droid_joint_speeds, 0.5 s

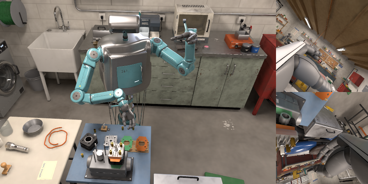R joints 43 36 -62 119 -8 -72 -58, 547 -167 1064, 91 -41 1, 31 68 -67, 17, tips 15 31 124, 21 63 125, 4 63 125. L joints 75 22 -4 108 56 -69 85, 512 152 1552, 27 -96 5, -92 -28 -27, 96, tips 15 12 123, 21 -106 124, 4 -106 125. Torso joints 393. Base. Camera 1383 -418 2015, -73 28 -62, 36 93 0

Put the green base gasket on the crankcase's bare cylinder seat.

[-0.03, -0.30, -0.12, -0.15, 0.90, -0.70, -0.45, 0.82, 0.000, 0.000, 0.000, 0.000, 0.000, 0.000, 0.000, 0.000, 0.000, 0.00, 0.00, 0.00, 0.00, 0.00, 0.00, 0.00, 0.00, 0.000, 0.000, 0.000, 0.000, 0.000, 0.000, 0.000, 0.000, 0.000, 0.000, 0.000, 0.000, 0.000]
